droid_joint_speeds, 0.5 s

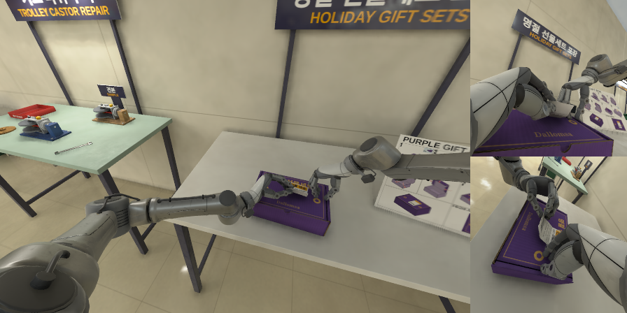R joints 97 40 -124 68 -12 40 103, 702 -71 899, -7 -5 -100, 21 98 -6, 16, tips 16 35 134, 25 67 136, 7 66 135, -11 67 132. L joints 36 48 -53 113 129 25 -28, 658 45 926, 41 -87 -28, -76 -15 -64, 0, tips 17 -43 134, 25 -57 135, 6 -54 135, -11 -55 131. Torso joints 686. Base. Head 23 34. Camera 138 35 1402, 76 32 -57, 39 -92 0

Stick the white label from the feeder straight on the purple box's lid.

[-0.03, -0.02, 0.00, -0.04, 0.01, 0.01, -0.02, 0.84, 0.000, 0.000, 0.000, 0.000, 0.000, 0.000, 0.000, 0.002, 0.000, 0.000, 0.000, 0.000, 0.00, -0.01, 0.00, -0.01, 0.00, -0.01, 0.00, 1.00, 0.000, 0.000, 0.000, 0.000, 0.000, 0.000, 0.000, 0.000, 0.000, 0.000, 0.000, 0.000, -0.001, 0.000, 0.000, 0.000, 0.00, 0.00]
